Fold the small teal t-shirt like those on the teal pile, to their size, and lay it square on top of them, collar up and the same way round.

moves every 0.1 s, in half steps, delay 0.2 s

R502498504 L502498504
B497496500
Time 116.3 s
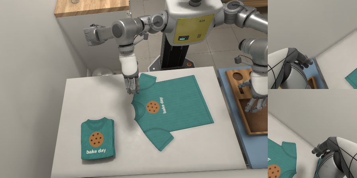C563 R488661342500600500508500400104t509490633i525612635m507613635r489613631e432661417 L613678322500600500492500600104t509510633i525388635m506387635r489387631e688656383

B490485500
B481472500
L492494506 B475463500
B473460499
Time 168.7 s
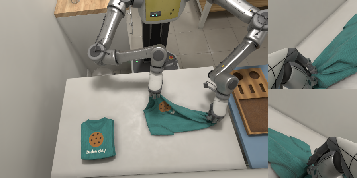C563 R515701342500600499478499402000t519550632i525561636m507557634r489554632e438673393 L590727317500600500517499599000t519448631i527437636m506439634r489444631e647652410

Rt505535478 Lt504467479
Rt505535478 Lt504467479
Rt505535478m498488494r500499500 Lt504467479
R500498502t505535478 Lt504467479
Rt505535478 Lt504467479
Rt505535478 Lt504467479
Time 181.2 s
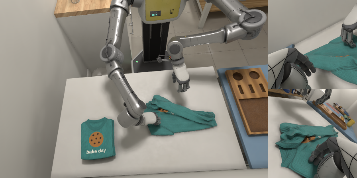C563 R503730311500600500598500520045t514521634i525581635m507581635r489582632e457669386 L545705355500600500461500592045t514479634i524419635m506419635r489418631e622640397

R500502506
R500502506
R500502504
hold
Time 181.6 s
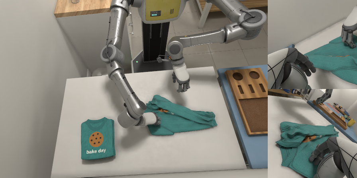C563 R503731311500600500598500520045t514521634i525581635m507581635r489582632e458669386 L545705355500600500461500592045t514479634i524419635m506419635r489418631e622640397

R500502504
hold
Rm499500501
Rt500502500i500497500m500498500r500497500
Rt501508499m500499500r500495500
Rt500501500i500499500m500499500r500499500
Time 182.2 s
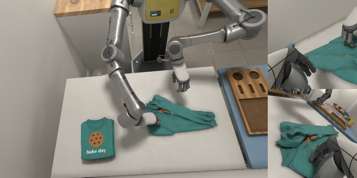C563 R503731311500600500598500520044t514521634i525581635m506581635r489581632e458669386 L545705355500600500461500592045t514479634i524419635m506419635r489418631e622640397

Rt500504499i500498500m500499500r500498500
Rt501513497i499492498m500495499r500496500
Rt500501500i500498500m500498500r500498500
R500502506t499501500i500499500r500498500
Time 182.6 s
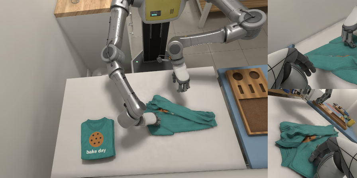C563 R503731311500600500598500520033t515529633i525577635m507579635r489577632e458669386 L545705355500600500461500592045t514479634i524419635m506419635r489418631e622640397

Rt500512497i499493499m500496499r500497500
Rt503529490i499484496m500492498
R500502504t504537483i498478493m500488497r500497500
R500502504t502527486i499482494m499489497r500496500
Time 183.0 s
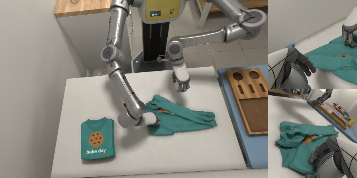C563 R503732311500600500598500520011t518544630i524568633m507573633r489573632e458669386 L545705355500600500461500592045t514479634i524419635m506419635r489418631e622640397

Rt501518491r500495500
Rt500514494i499487496m500495499r500496500
Rt499508498i498490498m500497501r500496500
R500502506t499506498i498491498
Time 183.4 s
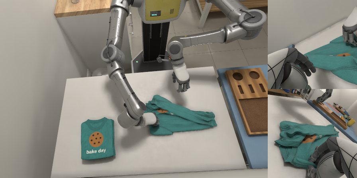C563 R503732311500600500598500520000t519551628i525565633m506566632r489568632e458669386 L545705355500600500461500592045t514479634i524419635m506419635r489418631e622640397

Rt499505499r500497500
Rt500511496i499488497m500495499r500497500
Rt500511495i499488496
Rt502523488i498481492m500491496r500498500
Rt503526485i497479491m500490496r500498500
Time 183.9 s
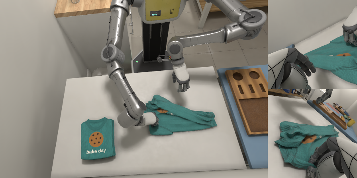C563 R503732311500600500598500520000t519550629i524564634m506565634r489564632e458669386 L545705355500600500461500592045t514479634i524419635m506419635r489418631e622640397

Rt503528484i497478490m500490496
R500502504t503528484i498477490m500490496
Rt503528483i500476489r500498500
R502504504t503529483i499475489m499491496
Rt503529483
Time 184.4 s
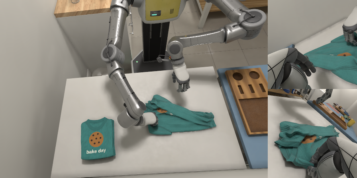C563 R503731311500600500598500520000t519551630i523565635m506561633r489562632e459669386 L545705355500600500461500592045t514479634i524419635m506419635r489418631e622640397

Rt503529483i494477490m500490496r500498500
Rt503529483i490480492m500489496
Rt503529482i489481492r500498500
Rt503530482m499488495r500497500
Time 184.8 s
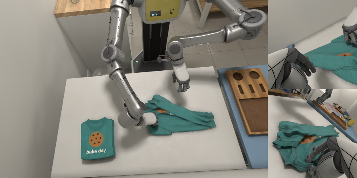C563 R503732311500600500598500520000t519553629i532559633m506562634r489560632e459669386 L545705355500600500461500592045t514479634i524419635m506419635r489418631e622640397

Rt504531481i489481491m500487494
Rt504531481
Rt504531481i490478490
Rt504530481i492476489
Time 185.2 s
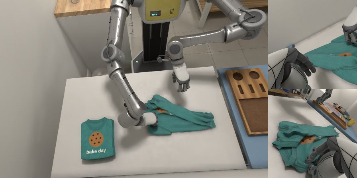C563 R503731311500600500598500520000t519553630i529560635m506561635r489557632e459669386 L545705355500600500461500592045t514479634i524419635m506419635r489418631e622640397

Rt504531481i493475488
Rt504531481r499499499
Rt504531480
Rt504531480i493474488m499486494r500499500
Rt504531480
Rt504531480i493474487
Rt504532480r500499500
Rt504532480
Rt504532480
Rt504532480
R500498504t504532479
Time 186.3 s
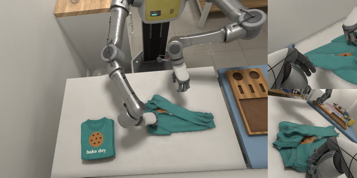C563 R503731311500600500598500520000t519553631i527562636m506560635r489555632e459669386 L545705355500600500461500592045t514479634i524419635m506419635r489418631e622640397

R498496502500502500500t504532479
R496492498500504500500t504532480
R491480493500506502500t504532480
R483470487500510502500t504532479i493473487
R476470480500514500500t504532479
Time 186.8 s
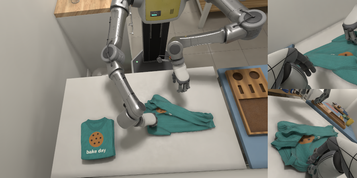C563 R502729309500600500599500517000t519553631i527562636m506560635r489555632e459667386 L545705355500600500461500592045t514479634i524419635m506419635r489418631e622640397

R472476476498518500500t504532479
R470484473498520500500t504533479r500499499
R471490482500516500500t504533479e565476493
R486494499500508502500t504533479r500499500e543492495
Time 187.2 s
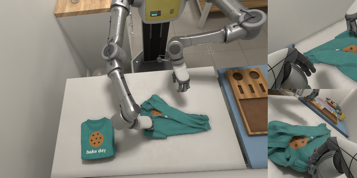C563 R497725304500600500600500506000t519553631i527562636m506560635r489555632e461664385 L545705355500600500461500592045t514479634i524419635m506419635r489418631e622640397

Rt504533479m500487493e514502499
Rt504533479
Rt504533479
Rt504533479
